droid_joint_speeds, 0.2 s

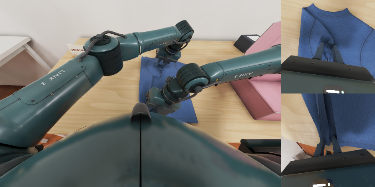R joints 97 43 -107 140 -92 47 96, 254 -27 804, -10 51 -86, -5 -86 -50, 25. L joints 88 -22 -91 39 -111 92 57, 551 -113 809, 28 22 -93, -4 -97 -24, 28. Torso joints 244. Base. Head 0 55. Camera 101 0 1161, 57 0 -82, 0 -100 0

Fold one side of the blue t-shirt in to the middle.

[0.00, 0.09, -0.02, 0.04, 0.00, 0.01, -0.07, 0.75, 0.00, 0.04, 0.04, 0.07, 0.01, -0.06, 0.05, 0.74, -0.001, 0.000, 0.000, 0.00, 0.00, 0.00]
